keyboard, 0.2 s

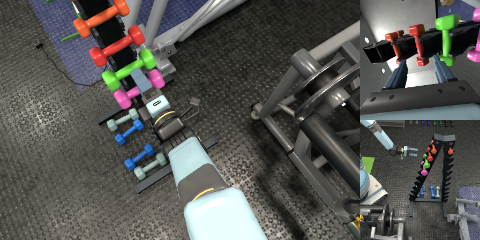R -153 658 343, -53 7 84, 4 100 -6, 60. Camera 1739, -7 94 33, 100 7 0

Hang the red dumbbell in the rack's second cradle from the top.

esc
